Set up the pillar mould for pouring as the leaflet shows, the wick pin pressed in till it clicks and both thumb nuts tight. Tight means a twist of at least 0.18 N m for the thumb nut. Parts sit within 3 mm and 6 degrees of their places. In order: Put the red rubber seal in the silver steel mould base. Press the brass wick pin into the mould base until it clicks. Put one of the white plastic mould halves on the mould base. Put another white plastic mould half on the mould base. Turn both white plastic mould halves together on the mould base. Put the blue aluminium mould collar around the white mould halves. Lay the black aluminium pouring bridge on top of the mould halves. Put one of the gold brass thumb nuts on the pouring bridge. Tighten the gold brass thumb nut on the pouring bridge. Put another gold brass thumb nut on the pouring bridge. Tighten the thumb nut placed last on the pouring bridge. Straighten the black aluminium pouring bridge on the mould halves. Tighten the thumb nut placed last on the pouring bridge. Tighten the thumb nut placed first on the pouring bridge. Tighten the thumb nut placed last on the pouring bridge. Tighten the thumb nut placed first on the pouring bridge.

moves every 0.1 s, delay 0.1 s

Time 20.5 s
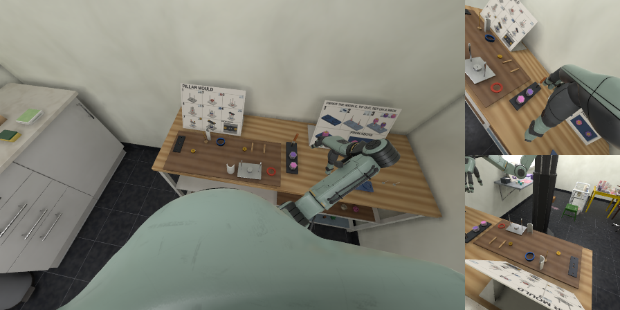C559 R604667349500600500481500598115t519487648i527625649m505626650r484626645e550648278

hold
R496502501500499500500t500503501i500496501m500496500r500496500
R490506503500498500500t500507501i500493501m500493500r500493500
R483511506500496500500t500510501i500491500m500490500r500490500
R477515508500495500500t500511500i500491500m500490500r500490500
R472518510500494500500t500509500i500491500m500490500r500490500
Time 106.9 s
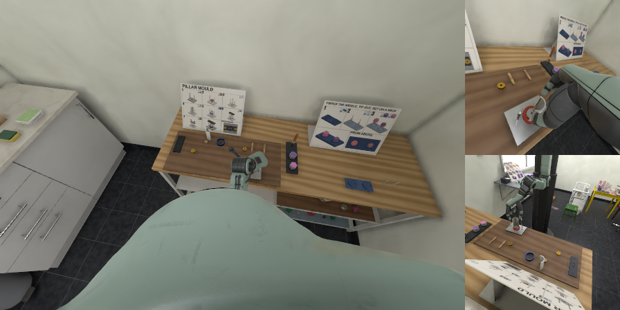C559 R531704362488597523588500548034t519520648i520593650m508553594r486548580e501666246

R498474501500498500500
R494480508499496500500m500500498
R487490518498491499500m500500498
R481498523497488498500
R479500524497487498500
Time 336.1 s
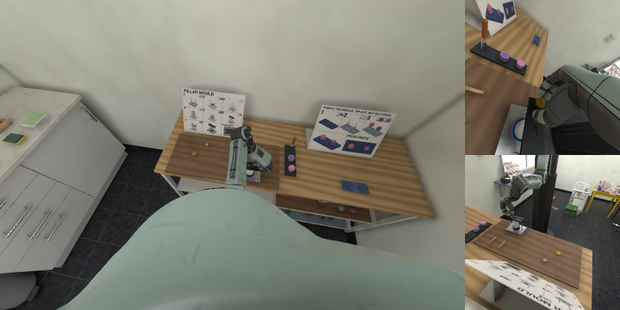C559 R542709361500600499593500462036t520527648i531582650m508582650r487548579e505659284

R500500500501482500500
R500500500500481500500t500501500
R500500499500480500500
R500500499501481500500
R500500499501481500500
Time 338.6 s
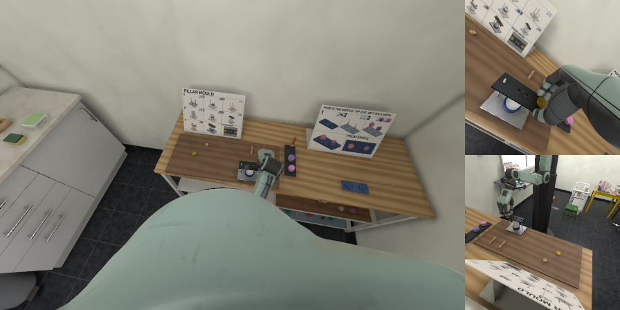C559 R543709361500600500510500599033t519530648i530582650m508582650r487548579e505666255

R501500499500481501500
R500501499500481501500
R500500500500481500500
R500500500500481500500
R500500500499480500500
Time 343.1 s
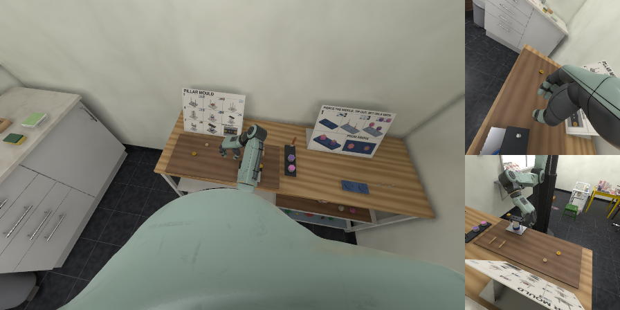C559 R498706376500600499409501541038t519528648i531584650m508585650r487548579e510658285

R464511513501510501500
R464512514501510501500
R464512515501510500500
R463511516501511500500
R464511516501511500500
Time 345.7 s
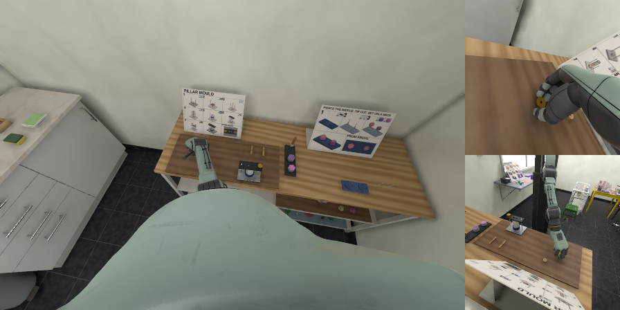C559 R440739400500600500445500584024t519533649i531576650m508577650r487548579e485650300

Rt501503499i500498499m500498499
Rt501508497i499495498m500496498r500500498
Rt502515495i499493497m499494497r500500496
Rt502516495
Ri499493498m500494498r500500496
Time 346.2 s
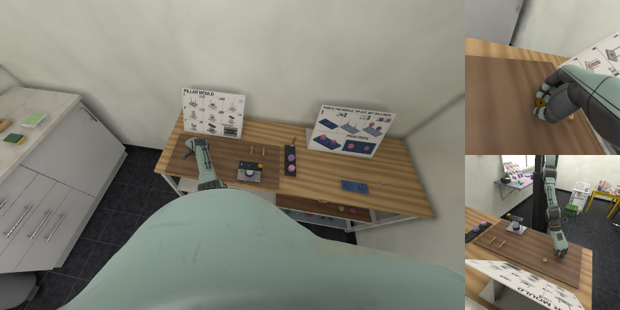C559 R440739399500600500445500584019t519535648i531574650m508574649r487548577e485650300

Rr500500497
Rr500500497
Rr500501497
hold
Rr500501497
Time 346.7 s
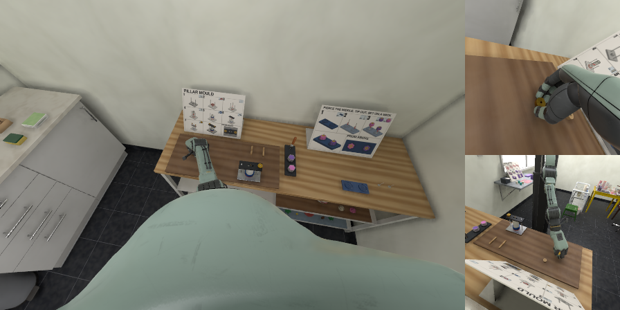C559 R440739400500600500445500584019t520536648i531574650m509574650r487549572e485650300

hold
Rr500501498
hold
Rr500502498
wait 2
R500495499500499499500
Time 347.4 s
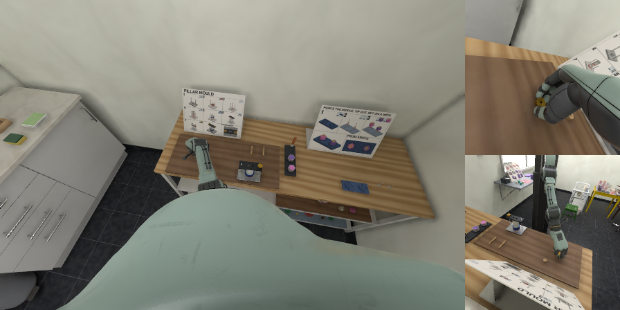C559 R440739400500600500445500584019t520536648i531574650m509574650r487552567e485650300

R500487499500498499500
R501478500500497500500
R503473499500497500500
R510473496499496500500
R518476494499494500500
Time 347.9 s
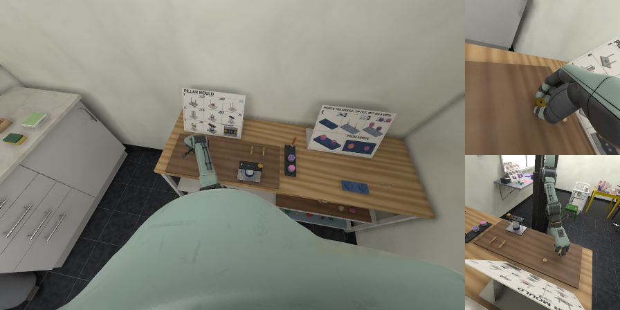C559 R441730399500600501442500582019t520536648i531574650m509574650r487552567e487652296

R525480492500493500500
R528484488499493500500
R530486487499493500500
R531486488499493499500
R531486489499492499500
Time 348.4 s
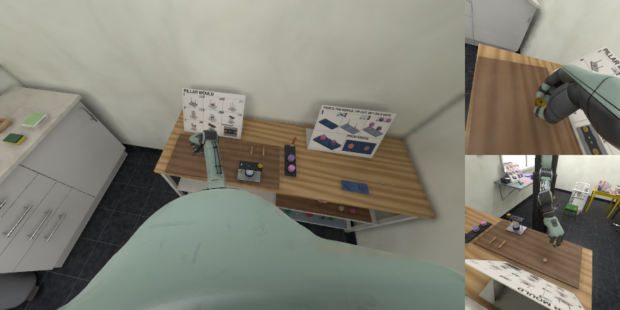C559 R454719394500600501433500574019t520536648i531574650m509574650r487552567e494657289

R530485490499492500500
R530486489499493500500t501514497i498492498m499493497
R531485488499493500500
R531485487499492500500
R531485487499492500500
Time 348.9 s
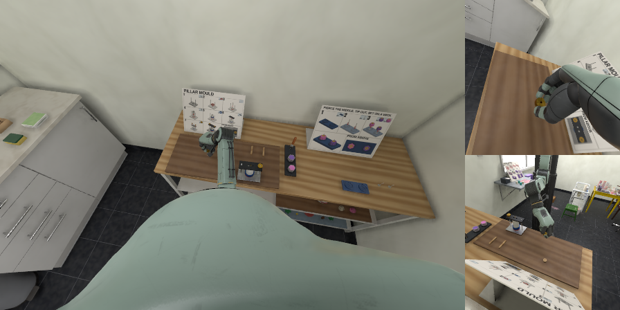C559 R470711387501600501423500564019t519536648i530574650m508574650r487552567e500659285

R531485488499493499500
R531486489499493499500
R531487488499492500500
R531488488499492500500
R531492487499491500500
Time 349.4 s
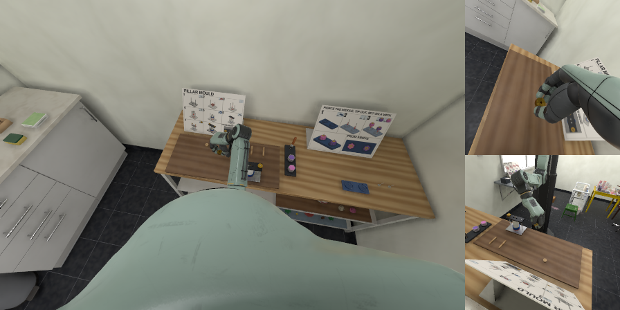C559 R487703380501600501415500552019t519536648i530574650m508574649r487552567e506659284

R531497487499490500500
R532501486499489499500
R533502485499488499500
R532503484499488500500
R530503484499489500500
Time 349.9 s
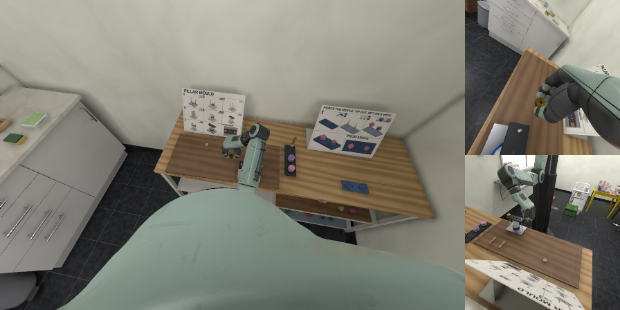C559 R504701372501600501406500534019t519536648i530574650m508574649r487552567e512659284

R526503486499489500500
R521504490499490500500
R512507495499491499500
R505508498499493499500t500514496
R501505500
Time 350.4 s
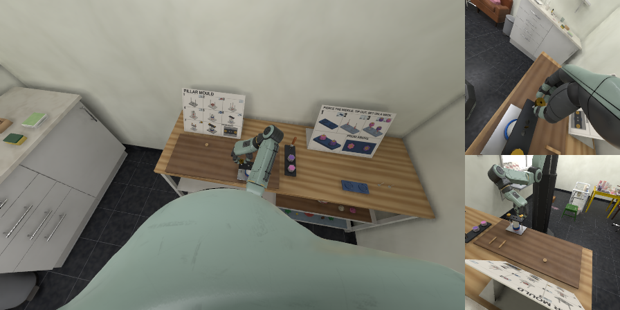C559 R516704366500600501401500515019t519536649i530574650m508574649r487552567e517657286

R500501500500499500500
hold
hold
R501500500
R501501500
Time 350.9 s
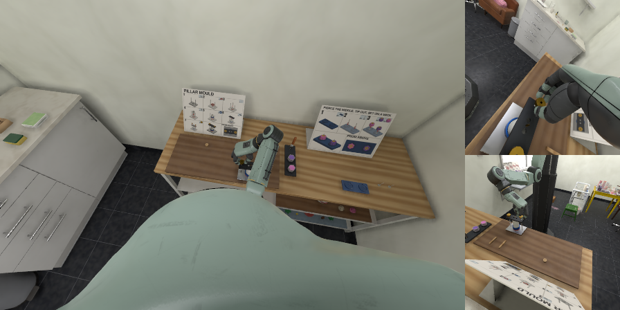C559 R516705366500600500401500512019t519536648i530574650m508574649r487552567e517657287

R500501499
R500501499
R500501499
R500502500
hold
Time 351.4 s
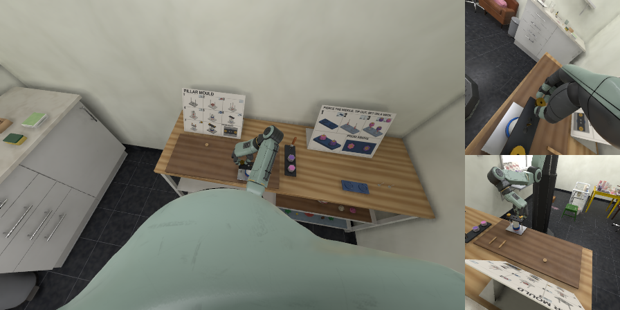C559 R517706365500600500401500512019t519536648i530574650m508574649r487552567e517657287

R500501500
hold
hold
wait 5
R499501500
hold
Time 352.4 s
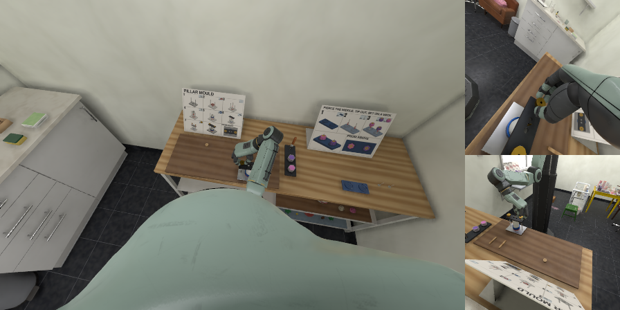C559 R517707365500600500401500512019t519536648i530574650m508574649r487552567e517657287

R500502499
hold
R500501500
hold
hold
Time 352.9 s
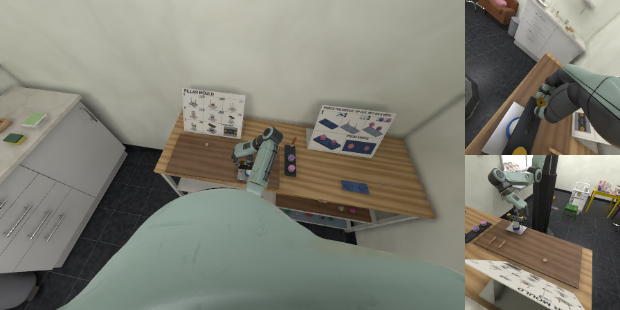C559 R517707365500600500401500512019t519536648i530574650m508574649r487552567e517657287

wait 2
R500500500
R500501500
hold
R500501500
R500502500
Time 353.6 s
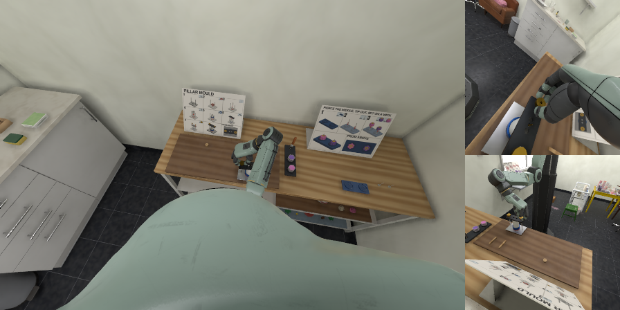C559 R517708365500600500401500512019t519536648i530574650m508574649r487552567e517657287

R500502500
R500502500
hold
R500501500
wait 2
R500501500500503500500
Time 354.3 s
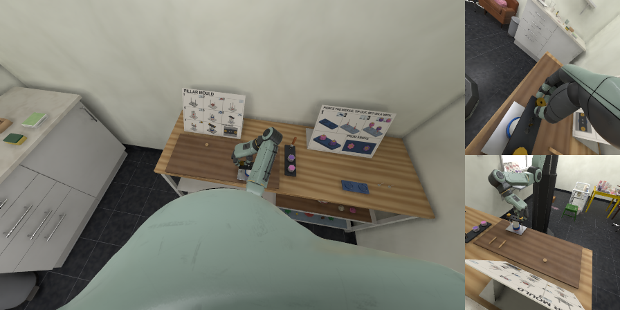C559 R517709366500600500401500512019t518536648i530574650m508574649r487552567e517657287

R500501499500506500500i499491497m500494498
R500501499500510500500
R500502500500514500500
R500502500500517500500
R501501500500519500500
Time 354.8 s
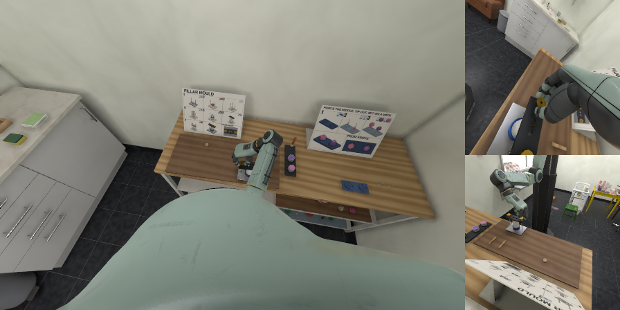C559 R517709365500600500403500526018t517536648i531573650m508574650r487552567e516659283

R501501500500519499500
R501502500500519499500t504514496m500493497
R501501500501519500500
R501501499501519500500
R501502499500519500500
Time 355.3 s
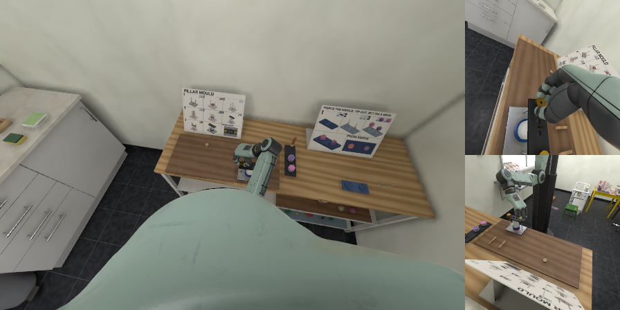C559 R517709366500600500419500558018t519536648i531573650m508574649r487552567e512662273

R500502499500519500500
R500502499500519499500
R500502499500519499500
R500501499500520500500
R501501499500520500500
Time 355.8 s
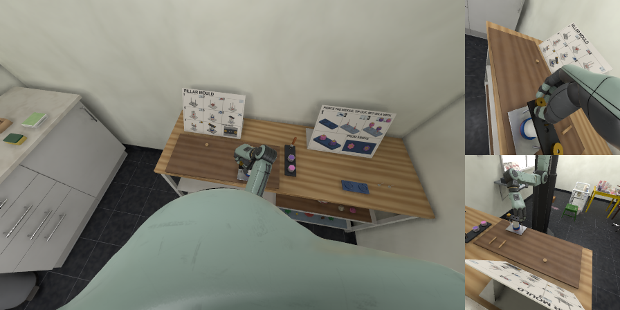C559 R517709366501600500444500583018t519536648i531573650m508574649r487552567e508665264

R501501499500519500500
R500501499500519499500
R500501499501519499500
R500501499501519500500
R500501500500519500500
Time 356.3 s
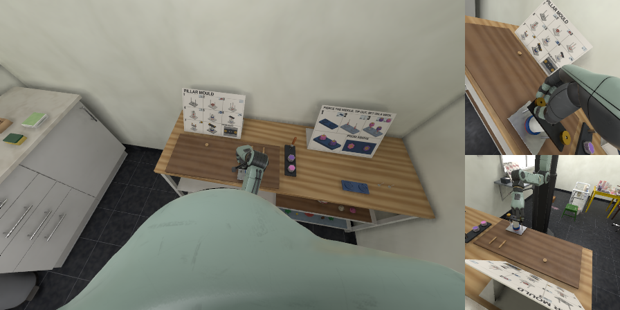C559 R517709365501600500478500598018t519536648i531574650m508574649r487552567e504666255

R500501500500519500500
R500501500500519500500
R500501500500519499500
R500501500500518499500
R500501500500518500500
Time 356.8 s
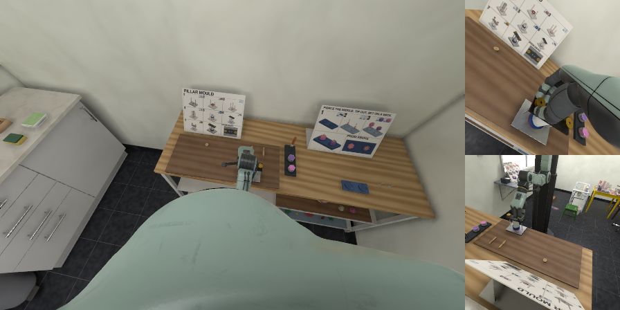C559 R517709366500600500515500599019t519536648i531574650m508574649r487552567e502666251

R500501500500519500500
R500501500500519500500
R500501500500519500500
R500501500500519500500
R500501500499518499500
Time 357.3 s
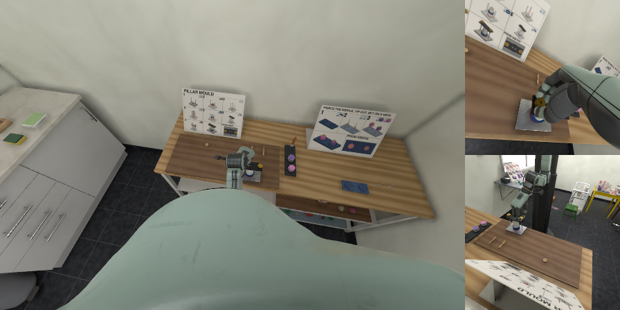C559 R517709365500600500549500587018t519536648i531573650m508574649r487552567e502666251

R500501500499518499500
R500501501500519500500
R500501501500519500500
R500501500500518500500
R500501500499518500500
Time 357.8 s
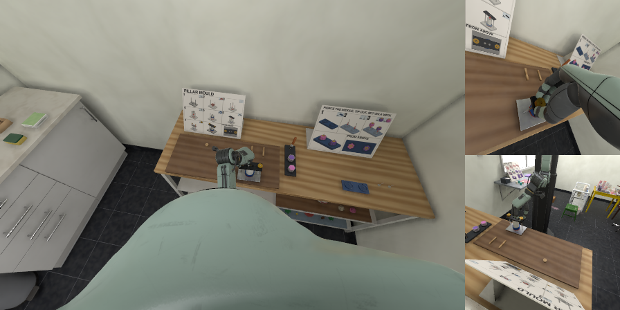C559 R517709365501600500577499564019t519536648i531573650m508573649r487552567e501665257

R501501500499519500500
R501501500500519500500
R500501500500519500500
R500501500499518500500
R501501500499518500500
